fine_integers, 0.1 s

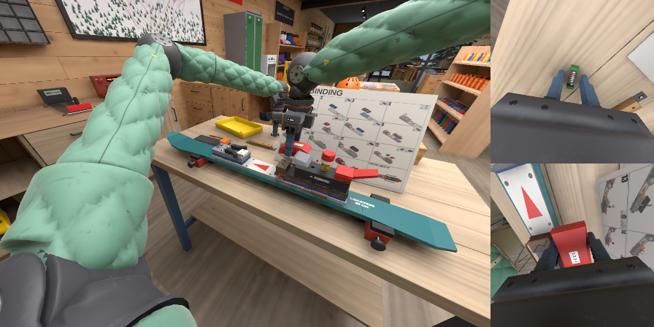R 606 176 977, 0 0 -100, 100 0 0, 55. L 914 361 875, 0 0 -100, -88 -47 0, 30. Base. Camera 137 52 1223, 70 45 -55, 54 -84 0
60571,17572,97697,22231,22186,3,5498,91449,36126,87536,26898,-16219,76,3047,0,0,0

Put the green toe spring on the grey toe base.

60587,17563,97700,22228,22183,-12,4501,91476,36157,87627,26899,-16223,78,47,-3,0,-2
